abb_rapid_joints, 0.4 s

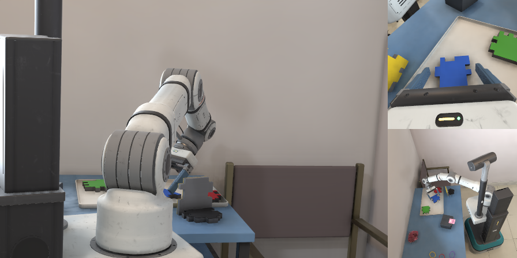R joints -55 70 49 25 101 31, 328 543 822, -69 -24 -68, -33 94 0, 110. Torso joints 447. Base. Camera -352 -1114 1278, 42 89 -16, 91 -42 5
MoveAbsJ [-54.8,69.8,49.0,25.5,101.2,31.2], vmax, fine, tool0;
g_MoveTo 110.0;
Set_torso [447.2];
Set_base [0.0,0.0,0.0];

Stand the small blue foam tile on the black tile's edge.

MoveAbsJ [-54.7,71.7,48.6,25.5,99.9,30.8], vmax, fine, tool0;
Set_base [0.2,0.0,0.0];
